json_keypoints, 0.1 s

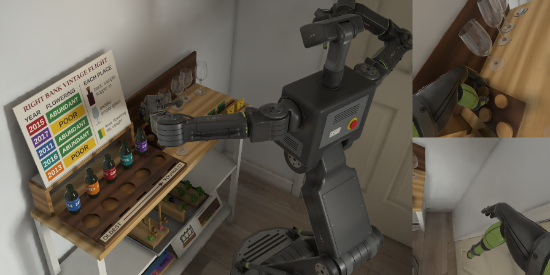R 365 -331 331, 0 0 -100, 96 -27 0, 96, tips 15 -12 123, 21 106 124, 4 106 125, -13 107 122, -28 104 102. L 556 358 44, 2 -1 -100, -95 32 -2, 21, tips 15 -29 124, 23 -64 125, 7 -65 126, -10 -42 56, -22 -41 51. Base. Camera -748 1101 1256, 60 -47 -65, -59 -81 4
{"right": {"points": [365.3, -331.0, 450.7, 309.6, -315.3, 330.7, 421.2, -346.7, 330.8], "thumb": [15.0, -12.0, 123.1], "index": [21.1, 105.7, 124.2], "middle": [4.0, 106.3, 125.3], "ring": [-12.5, 106.7, 121.6], "little": [-28.1, 104.4, 102.2]}, "left": {"points": [553.5, 358.6, 163.9, 536.0, 364.4, 43.5, 575.2, 351.3, 44.3], "thumb": [15.2, -28.6, 124.3], "index": [23.4, -64.3, 125.3], "middle": [6.6, -65.5, 125.5], "ring": [-10.2, -41.9, 56.2], "little": [-21.8, -41.3, 50.8]}, "base": [0.0, 0.0, 0.000]}

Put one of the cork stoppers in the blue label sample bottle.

{"right": {"points": [365.1, -331.2, 450.8, 309.4, -315.4, 330.8, 421.1, -346.7, 330.9]}, "left": {"points": [544.6, 364.5, 193.1, 534.7, 367.8, 72.9, 559.7, 359.6, 73.5], "thumb": [15.5, -39.3, 122.0], "index": [22.6, -59.7, 124.2], "middle": [6.4, -58.8, 123.2], "ring": [-10.2, -43.0, 55.6], "little": [-21.3, -41.2, 50.7]}, "base": [-0.1, 0.1, 0.000]}
